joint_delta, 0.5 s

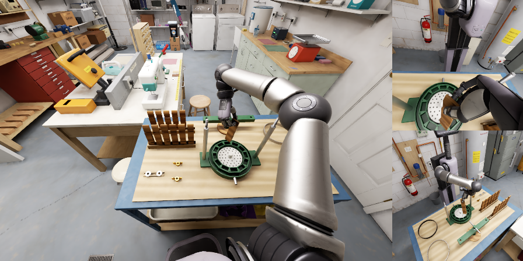R joints 122 37 46 65 -48 -111 -102, 467 -284 1108, -17 -51 -84, -64 71 -30, 6, tips 13 19 105, 17 38 97, 4 37 96, -8 34 55. Torso joints 827. Base. Head -16 47. Camera 127 -24 1499, 65 -18 -73, -27 -96 0

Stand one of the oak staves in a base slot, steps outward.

R478353329454445527192494t500509499i500498500m501496498r500500500
